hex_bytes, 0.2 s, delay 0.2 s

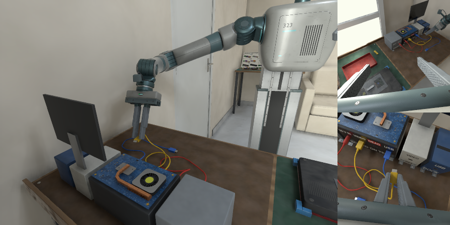R -128 295 550, -16 88 -44, -94 0 35, 19. L 480 -6 425, -72 64 -27, -44 -12 89, 128. Base. Camera 400, -2 36 93, 100 5 0

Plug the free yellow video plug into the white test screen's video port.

83D86C91F7B981B873FFF800800800800800800000800800800
